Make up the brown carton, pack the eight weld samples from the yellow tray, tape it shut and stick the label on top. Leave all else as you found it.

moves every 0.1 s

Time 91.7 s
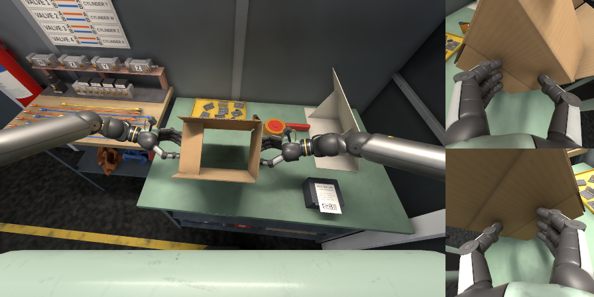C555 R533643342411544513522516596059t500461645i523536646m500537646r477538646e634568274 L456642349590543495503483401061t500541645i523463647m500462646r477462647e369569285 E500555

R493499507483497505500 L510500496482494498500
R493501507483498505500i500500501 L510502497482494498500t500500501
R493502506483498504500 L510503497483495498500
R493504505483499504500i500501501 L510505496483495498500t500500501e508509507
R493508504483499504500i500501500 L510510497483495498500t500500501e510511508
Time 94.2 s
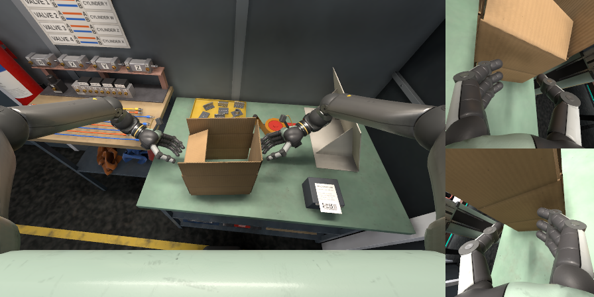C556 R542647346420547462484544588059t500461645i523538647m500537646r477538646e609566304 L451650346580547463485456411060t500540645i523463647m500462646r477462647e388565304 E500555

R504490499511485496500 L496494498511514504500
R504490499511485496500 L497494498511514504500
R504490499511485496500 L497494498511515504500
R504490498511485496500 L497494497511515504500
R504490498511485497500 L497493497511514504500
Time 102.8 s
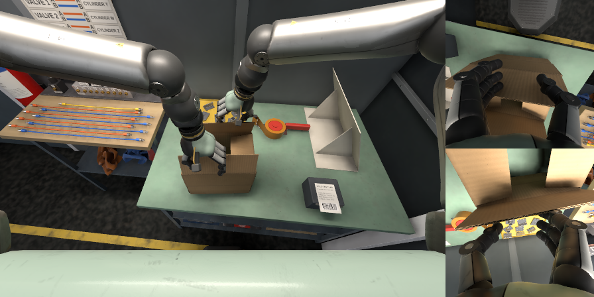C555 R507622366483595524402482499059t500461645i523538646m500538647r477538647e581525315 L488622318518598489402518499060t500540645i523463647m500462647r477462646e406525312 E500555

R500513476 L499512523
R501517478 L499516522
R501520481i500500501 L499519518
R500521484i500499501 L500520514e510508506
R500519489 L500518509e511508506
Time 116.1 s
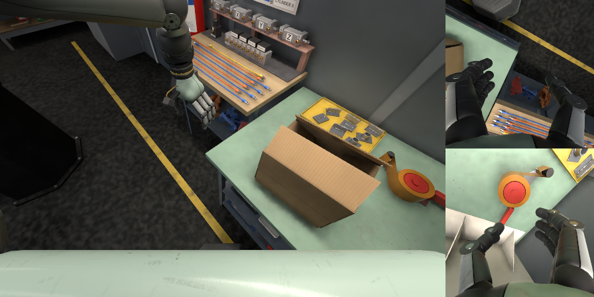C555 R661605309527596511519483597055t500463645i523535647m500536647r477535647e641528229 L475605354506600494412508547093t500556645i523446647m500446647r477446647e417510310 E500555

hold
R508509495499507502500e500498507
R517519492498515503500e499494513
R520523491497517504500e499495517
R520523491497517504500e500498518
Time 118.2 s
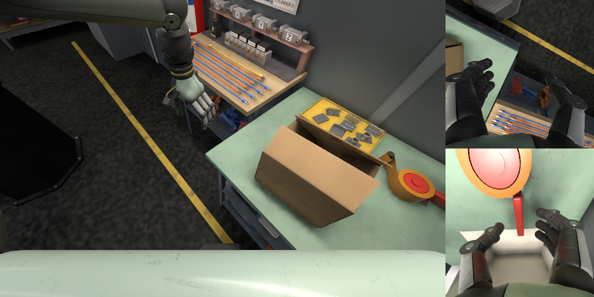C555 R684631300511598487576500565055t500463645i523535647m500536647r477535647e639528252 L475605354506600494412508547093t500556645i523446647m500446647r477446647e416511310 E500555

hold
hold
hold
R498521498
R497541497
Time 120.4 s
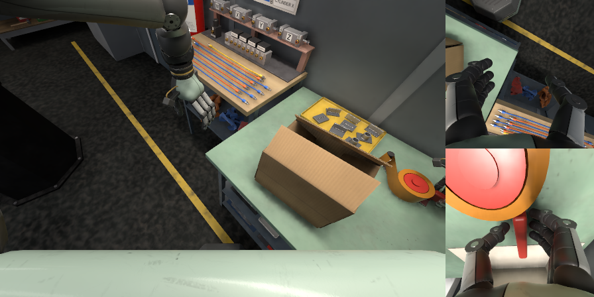C555 R683648299511598487576500565032t500474645i523523647m500524647r477523647e640537255 L475605354506600494412508547093t500556645i523446647m500446647r477446647e416511310 E500555

Rt500505500i500495500m500495500r500495500
Rt500505500i500495500m500495500r500495500
Rt500505500i500494500m500495500r500495500
Rt500505500i500499500m500494500r500495500
Rt500505500m500494500r500495500
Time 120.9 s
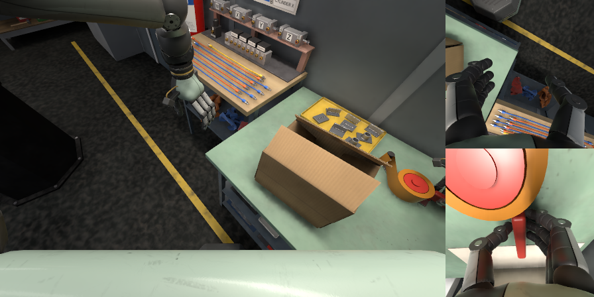C555 R683648299511598487576500565019t500480645i523518647m500517647r477517647e640537255 L475605354506600494412508547093t500556645i523446647m500446647r477446647e416511310 E500555

Rt500506498i500495499m500497499r500497499
R499499498t500519492i500488496m500490496r500490496
Rt500530483i500482493m500483492r500483492
Rt500533481i500481492m500481492r500482492
Rt500533481i500481492m500481492r500481492
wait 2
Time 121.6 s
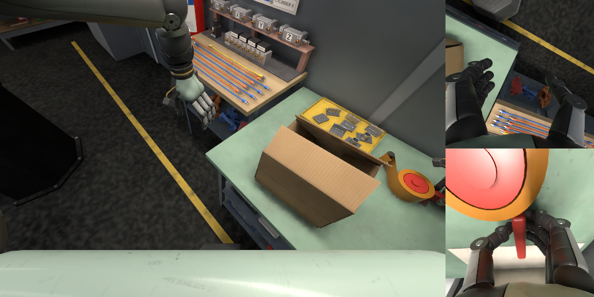C555 R683648299511598487576500565016t500482644i523516646m500516646r477515646e640537255 L475605354506600494412508547093t500556645i523446647m500446647r477446647e416511310 E500555

R500493500498498498500
R501490501497495497500
R502492503498493498500
R503495503499493499500
R504496504499492500500
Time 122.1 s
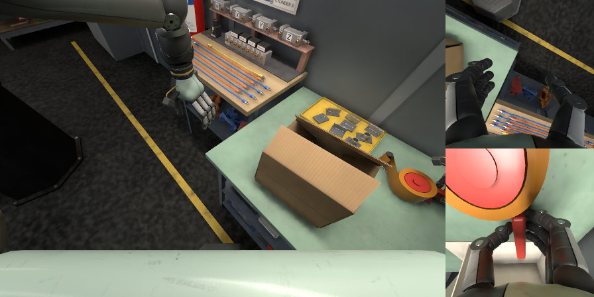C555 R685646301516598485569500572016t500482644i523516646m500516646r477515646e639535258 L475605354506600494412508547093t500556645i523446647m500446647r477446647e416511310 E500555

R505496505499490500500
R505497507500488500500
R504497508500488500500
R504497509500488500500
R504496510499487500500
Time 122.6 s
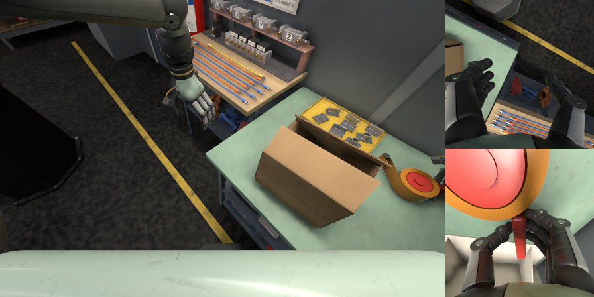C555 R689646306519598489552500586016t500482644i523516646m500516646r477515646e638534262 L475605354506600494412508547093t500556645i523446647m500446647r477446647e416510310 E500555

R503496511499486499500
R502496512500487499500
R502495512500487499500
R501495512499487499500
R499494512499487498500
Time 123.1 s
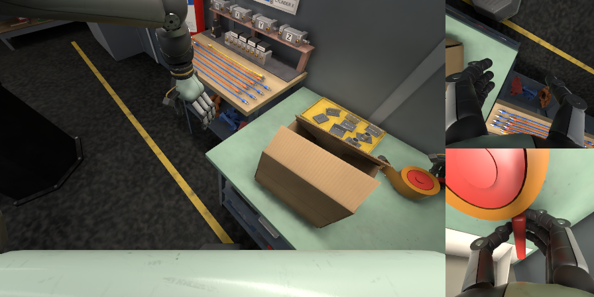C555 R690645313523597493529500596016t500482644i523516646m500516646r477515646e636532266 L475605354506600494412508547093t500556645i523446647m500446647r477446647e416510310 E500555

R498493513499488498500
R497492512499489497500
R496492511499490497500
R496491510500490496500
R496490508500492495500
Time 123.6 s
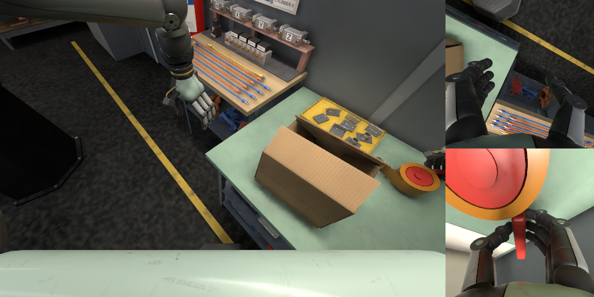C556 R690642320530595498510499600016t500482644i523516646m500516646r477515646e634529269 L475605354506600494412508547093t500556645i523446647m500446647r477446647e416510310 E500555

R495488506499494495500
R494486505499495493500
R492479502499497489500e493484504
R489471499499499484500e489477505
R487468499499500482500e487477508
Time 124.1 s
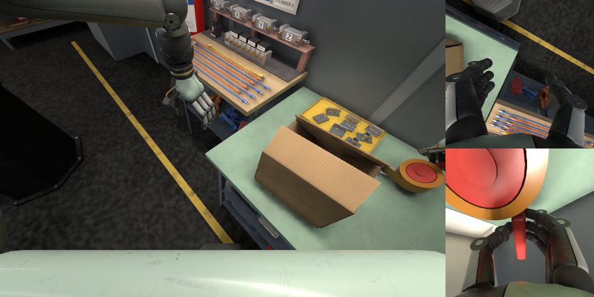C555 R686632322549587499504500600016t500482644i523516646m500516646r477515646e631521269 L475605354506600494412508547093t500556645i523446647m500446647r477446647e416510310 E500555

R485469499499500482500e485480512
R483471499499500482500e483483518
R481473500499500481500e480486523
R479475500499500482500e478491528
R478477499499500483500e481498526
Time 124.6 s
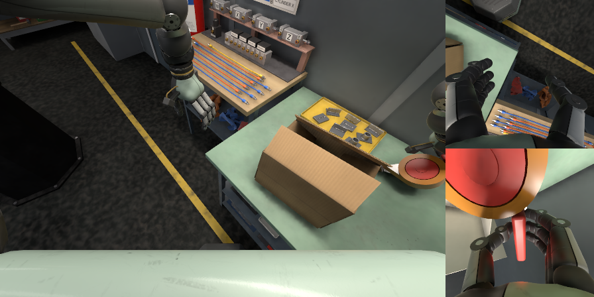C556 R678617323576565498503500600016t500482644i523516647m500516646r477515646e622512278 L475605354506600494412508547093t500556645i523446647m500446647r477446647e416510310 E500555

R477472499499500483500e484500523
R478467499499501484500i500480492r500483493
R482460499499501488500
R483456501500499491500
R478465511503493495500
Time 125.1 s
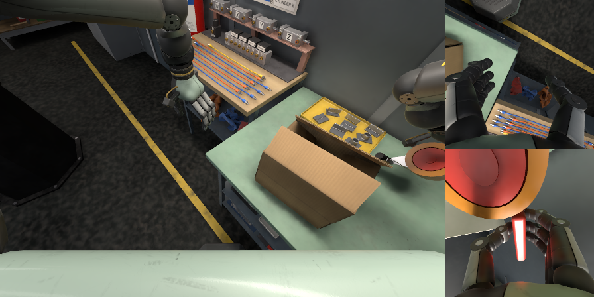C556 R668598324590544500501499600016t500482644i523516647m500515646r477515646e612506285 L475605354506600494412508547093t500556645i523446647m500446647r477446647e417511309 E500555

R472478521506487499500
R469485526508485501500
R469486526508484502500
R469486527508484502500
R469485527509484502500e505496488
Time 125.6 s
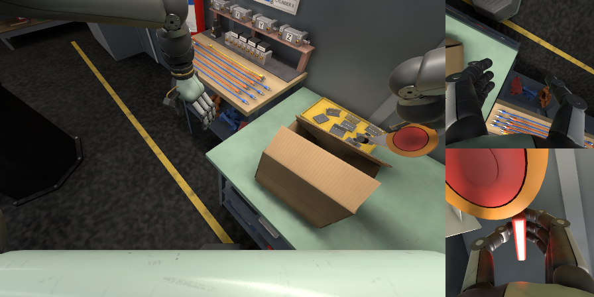C556 R652591340584543532473484595016t500482644i523516647m500515646r477515646e610499281 L475605354506600494412508547093t500556645i523446647m500446647r477446647e417510310 E500555

R469485526509484501500e512502487
R468485527509483501500e512502487
R469485527508483502500e510502487
R469485527508483502500e518511484
R469485527508483501500e522515483
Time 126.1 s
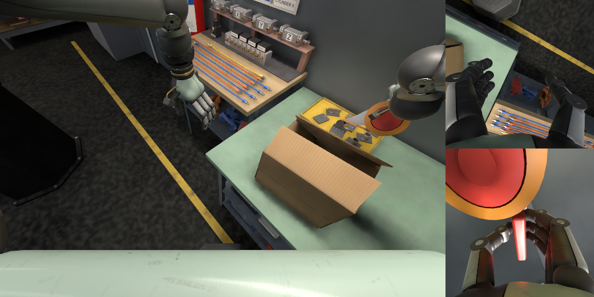C556 R635583356569537563446469578016t500482644i523516647m500515646r477515646e617500273 L476605354506600494412508547093t500556645i523446647m500446647r477446647e417510310 E500555

R472487525508485501500
R482491514505490501500
R492495504
hold
hold
R499498498
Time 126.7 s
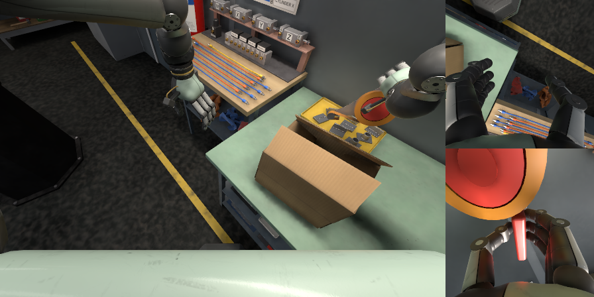C556 R629581362560534572437464569016t500482644i523516647m500515646r477515646e622503268 L475605354506600494412508547093t500556645i523446647m500446647r477446647e417510310 E500555

R499493498e500496502 L499494499e502496501
R499485498e499488502 L499486499e502488501
R499477498e499481501 L499478498e502481501
R498473498500500501500e499478500 L499475498e502478500
R498472498e499478500 L499474498e502478500
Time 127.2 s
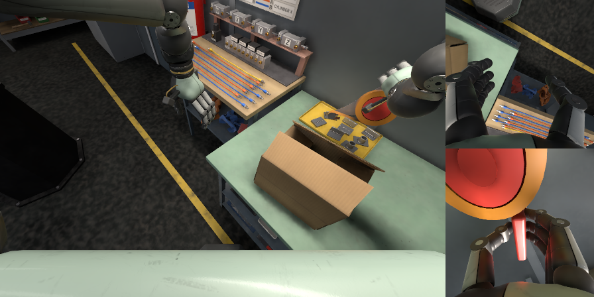C556 R629580362560534572438464569016t500482644i523516647m500515646r477515646e622503267 L475604354506600494412508547093t500556645i523446647m500446647r477446647e417510309 E500555

R498475498e499479501 L499476499e502479501
R499480499500500500500e499480505 L499481499e502481502
R499489499e499487507 L498491499e502488503
hold
hold
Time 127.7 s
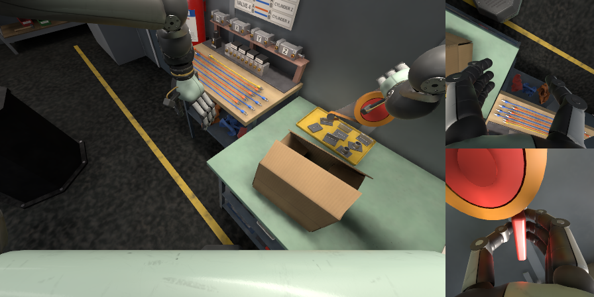C555 R629582362560534572438463569016t500482644i523516647m500515646r477515646e622503268 L475606354506600494412508547093t500556645i523446647m500446647r477446647e417511310 E500555

hold
hold
L499498498
B501502496
B502507487
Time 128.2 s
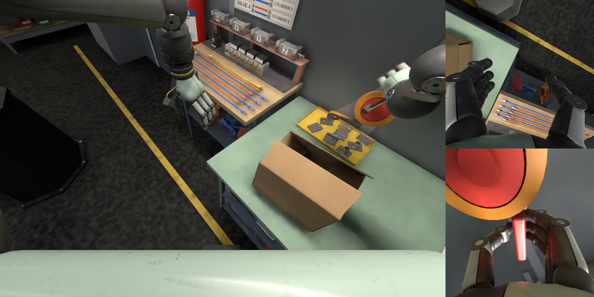C555 R629581362560534572438463569016t500482644i523516647m500515646r477515646e621503268 L475605354506600494412508547093t500556645i523446647m500446647r477446647e416510310 E500555

B504513476
B507519464
B510524453
B511528444
B513532436
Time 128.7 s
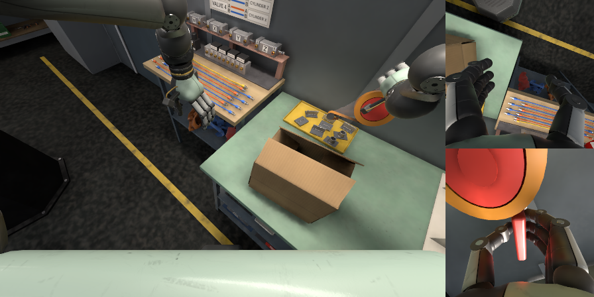C555 R629581362560534572438463569016t500482644i523516647m500515646r477515646e621503269 L475605354506600494412508547093t500556645i523446647m500446647r477446647e416511310 E500555

B514534431
B515536426
B516538422
B516538424
B516538425
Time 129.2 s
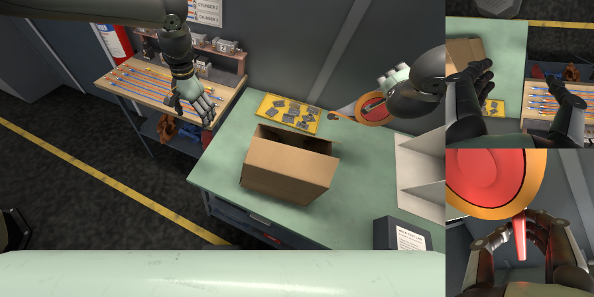C555 R629581362560534572438463569016t500482644i523516647m500515646r477515646e622503268 L475605354506600494412508547093t500556645i523446647m500446647r477446647e417511310 E500555

B515536428
B514534432
B512531438
B510526447
Ri500480491r500483494 B508521457
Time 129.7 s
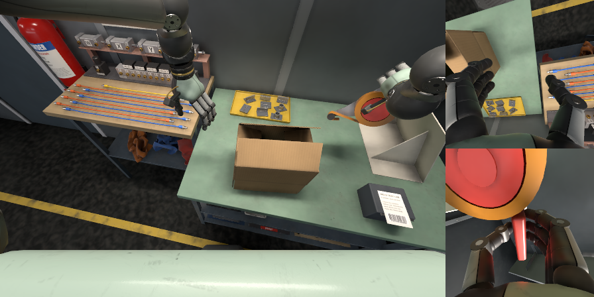C556 R629581362560534572438464569016t500482644i523516647m500515646r477515646e622503268 L476605354506600494412508547093t500556645i523446647m500446647r477446647e417510309 E500555

B507516468
B504511480
B502505491
hold
hold
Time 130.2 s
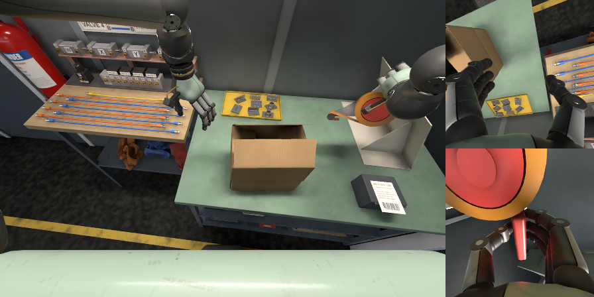C556 R629581362560534572438463569016t500482644i523516647m500515646r477515646e622503268 L476605354506600494412508547093t500556645i523446647m500446647r477446647e417510309 E500555

hold
hold
hold
L498499499
R498493498e499496502 L499495499e502497501
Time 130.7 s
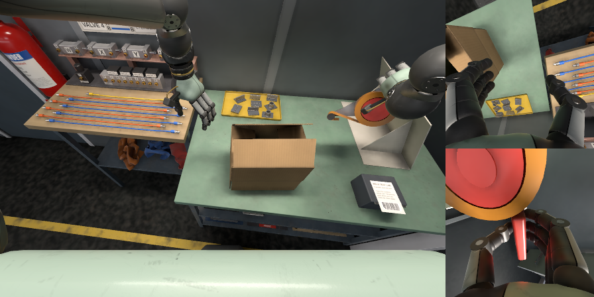C556 R629581362560534572438463569016t500482644i523516647m500515646r477515646e622503268 L475605354506600494412508547093t500556645i523446647m500446647r477446647e417510309 E500555

R499486498e500488502 L499487498e502489501
R499478498e500481501 L499479498e502481501
R499473498e500478500 L499474498e502478500
R498471498e499477499 L499473498e503478500
R498474498e499479500 L499476498e503479501
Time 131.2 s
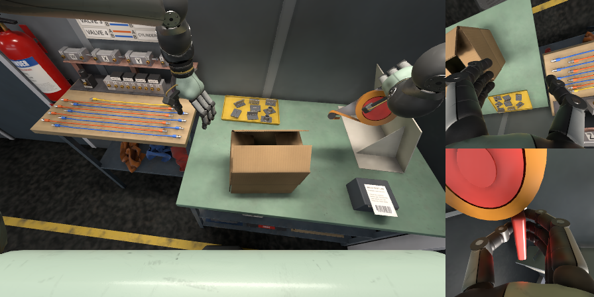C555 R629580362560533572438463569016t500482644i523516647m500515646r477515646e622503267 L475604354506600494412508547093t500556645i523446647m500446647r477446647e417510309 E500555

R498481498e499481504 L498482499e502482502
R499489499e499487506 L498490499e502489503
hold
L499500499
hold
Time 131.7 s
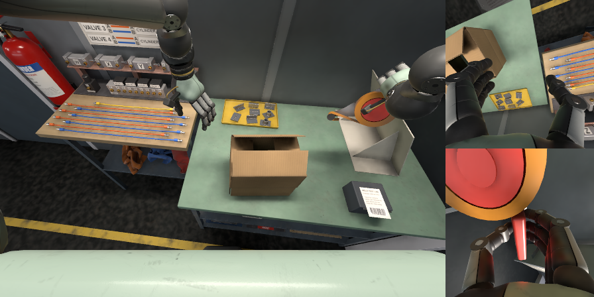C556 R629581362560534572438464569016t500482644i523516647m500515646r477515646e622503268 L475605354506600494412508547093t500556645i523446647m500446647r477446647e417511309 E500555

hold
hold
B499502496
B497506487
B495511475
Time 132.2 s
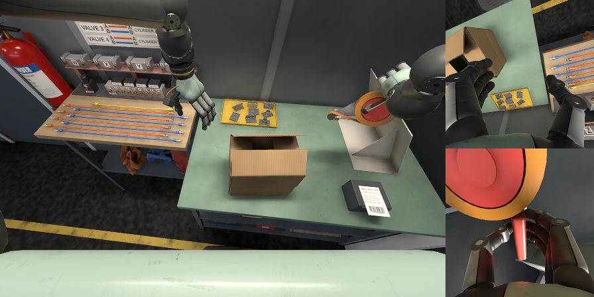C556 R629581362560534572438463569016t500482644i523516647m500515646r477515646e621503267 L475605354506600494412508547093t500556645i523446647m500446647r477446647e416510309 E500555

B494517463
B492522453
B490527444
B489530436
B488533430
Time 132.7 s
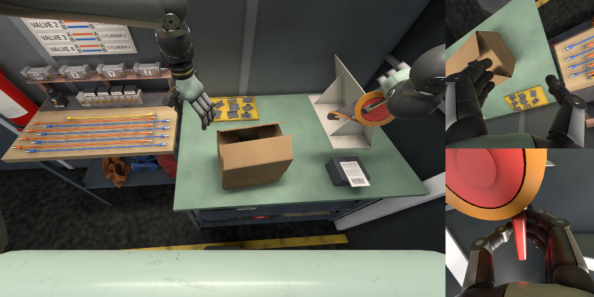C556 R629581362560533572438463569016t500482644i523516647m500515646r477515646e621503268 L475605354506600494412508547093t500556645i523446647m500446647r477446647e416510309 E500555

B488534426
B488536423
B488536423
B487536424
B488534428
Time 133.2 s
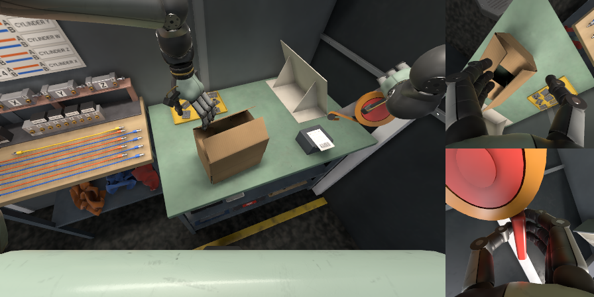C556 R629581362560534572438463569016t500482644i523516647m500515646r477515646e621503268 L475605354506600494412508547093t500556645i523446647m500446647r477446647e416510310 E500555

B489531433
R498498499 B490528438
B491524448
B492520458
B494514469
